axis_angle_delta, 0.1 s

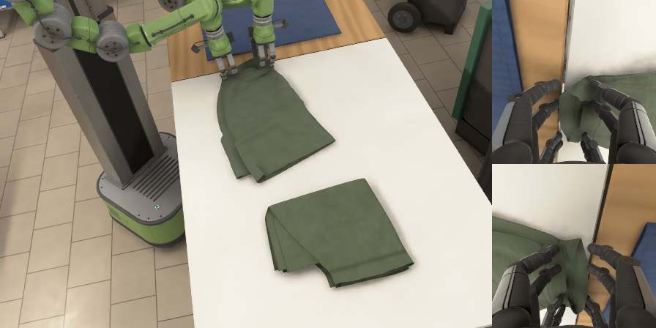R 383 209 26, 6 8 -99, -81 59 0, 41, tips 18 -29 146, 18 29 147, -18 29 146, -18 -29 146. L 461 312 26, -5 -7 -100, 81 -59 0, 43, tips 18 30 147, 18 -29 147, -18 -29 147, -18 32 147. Base. Camera 1362 -728 1064, -48 46 -75, 78 61 -13

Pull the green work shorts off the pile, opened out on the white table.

right position: -0.6 0.5 0.0; rotation: 0.64 0.77 0.00 1.6; gripper: 4.2; index: 0.0 0.0 0.0; middle: 0.0 0.0 0.0; ring: 0.0 0.0 0.0
left position: -0.6 0.6 0.0; rotation: 0.69 0.72 0.00 1.8; gripper: 4.2; thumb: 0.0 -0.1 0.0; index: 0.0 0.0 0.0; middle: 0.0 0.0 0.0; ring: 0.0 -0.1 0.0
base: 0.0 0.0 0.0
